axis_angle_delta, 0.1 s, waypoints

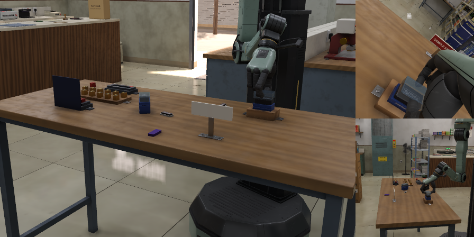R 349 295 69, 2 1 -100, 95 32 2, 18, tips 21 30 129, 23 81 131, 8 54 76, -14 51 67. Base. Camera 1446 1113 403, -63 -72 -29, -75 66 1

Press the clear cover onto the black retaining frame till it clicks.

position: 0.0 -0.1 -0.6; rotation: 0.58 -0.66 0.48 0.3; gripper: 0.3; thumb: 0.0 1.1 -0.4; index: 0.2 -1.1 -0.4; middle: 0.0 -0.1 0.1; ring: 0.0 0.0 0.0
base: 0.0 0.0 0.0
